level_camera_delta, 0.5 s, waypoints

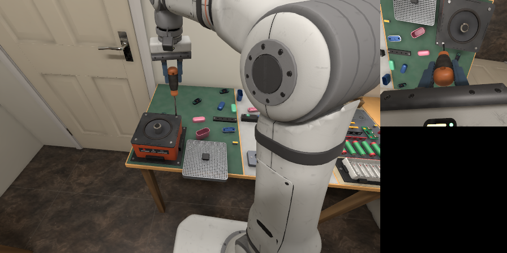R -55 308 488, 0 100 0, -99 0 -13, 31. Base. Head 8 48. Camera 579, 0 74 67, 100 0 0

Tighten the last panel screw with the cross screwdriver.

R498500498500367500491 B500500500
